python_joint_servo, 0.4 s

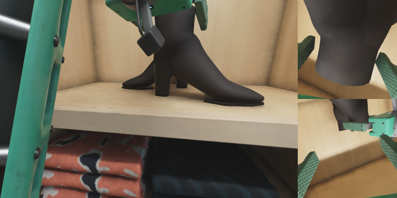R joints -14 58 87 41 57 -134 50, 415 -102 2017, 92 35 -17, -36 93 0, 104. L joints -20 68 60 34 30 -99 30, 602 12 1986, 92 -34 -18, 35 94 0, 103. Torso joints 630. Base. Head 10 14. Camera 292 16 1904, 96 16 -25, 17 -99 0
right.servo_j([-0.247, 1.014, 1.515, 0.714, 0.988, -2.338, 0.880])
right.gripper.move(0.104)
left.servo_j([-0.356, 1.189, 1.046, 0.598, 0.532, -1.731, 0.529])
left.gripper.move(0.103)
torso.move(0.630)
base.move(0.000, 0.000, 0.000)
head.move(0.168, 0.251)

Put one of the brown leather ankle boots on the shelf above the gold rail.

left.servo_j([-0.356, 1.192, 1.045, 0.596, 0.532, -1.731, 0.529])
left.gripper.move(0.064)
head.move(0.166, 0.252)
